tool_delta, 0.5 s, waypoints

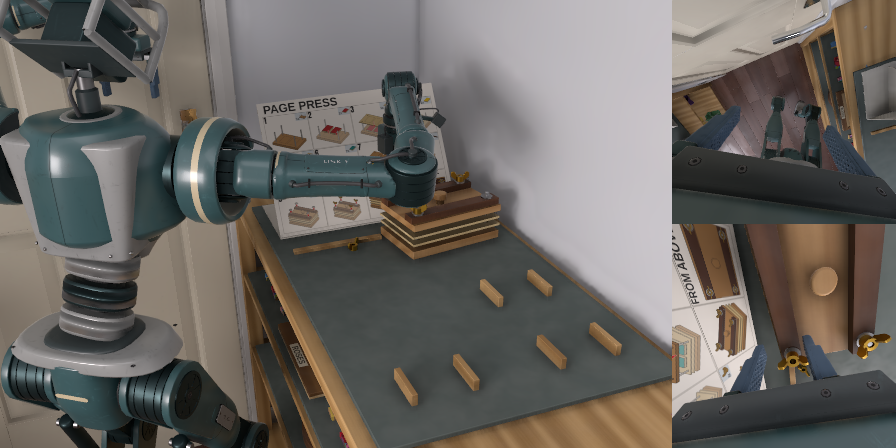R 112 582 1418, 0 100 0, 43 0 -90, 49. L -472 398 1567, 0 100 0, 96 0 -28, 110. Base. Camera 708, -2 43 90, 100 4 0

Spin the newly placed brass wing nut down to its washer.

R465497499500501500491 L499499500 B500500500
